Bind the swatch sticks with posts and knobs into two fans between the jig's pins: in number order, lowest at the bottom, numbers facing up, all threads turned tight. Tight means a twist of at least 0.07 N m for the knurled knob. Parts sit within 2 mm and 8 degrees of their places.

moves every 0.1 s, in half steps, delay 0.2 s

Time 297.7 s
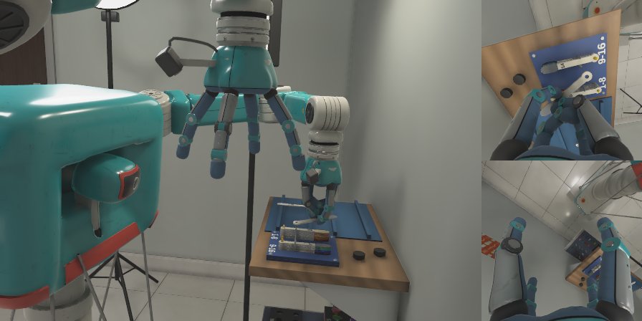C512 R504525371499600500529500596126t500427623i572500623m500572623r428500623e458485315 L542572447497600500402497478000t500488606i510500623m500516578r489500622e526519517

L481496478498546500500
L490498490500524500500
L495498497
hold
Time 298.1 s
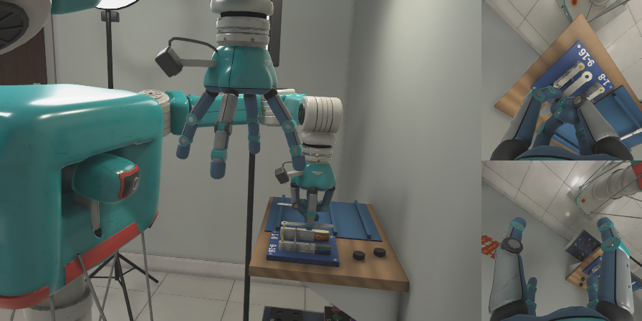C512 R504525371499600500529500596126t500427623i572500623m500572623r428500623e458485315 L539572442497600500401497515000t500488606i510500623m500516578r489500622e527520512

hold
hold
hold
L498502500
L498508500
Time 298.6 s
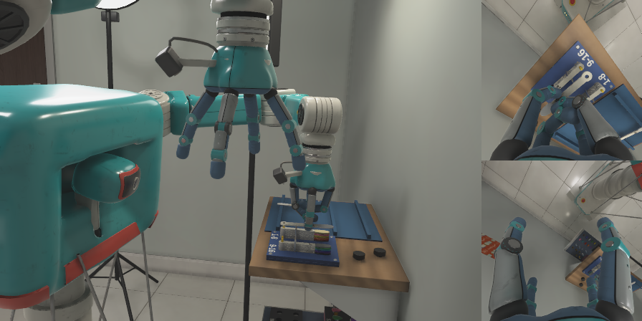C512 R504525371499600500529500596126t500427623i572500623m500572623r428500623e458485315 L538572441497600501401497515000t500488606i510500623m500516578r489500622e527520512

L496514501
L496520499e500504500
L496520499
L498518500
